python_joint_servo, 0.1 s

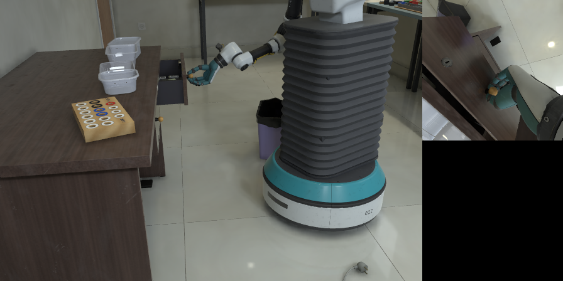R joints -9 20 97 -20 -32 -148, 466 -419 636, 98 -20 0, -5 -25 -97, 11, tips 15 33 123, 20 59 125, 3 59 125, -12 54 122, -28 56 109. Torso joints 208. Base. Camera 1290 1174 1141, -45 -78 -42, -86 51 -3
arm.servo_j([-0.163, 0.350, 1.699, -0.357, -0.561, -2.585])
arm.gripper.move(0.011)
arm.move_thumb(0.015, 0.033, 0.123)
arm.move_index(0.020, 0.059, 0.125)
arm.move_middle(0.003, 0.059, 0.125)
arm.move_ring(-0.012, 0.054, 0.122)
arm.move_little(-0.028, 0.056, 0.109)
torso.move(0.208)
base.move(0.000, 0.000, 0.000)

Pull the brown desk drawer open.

arm.servo_j([-0.248, 0.333, 1.756, -0.428, -0.549, -2.526])
arm.gripper.move(0.000)
arm.move_thumb(0.017, 0.059, 0.113)
arm.move_index(0.020, 0.044, 0.119)
arm.move_middle(0.004, 0.050, 0.122)
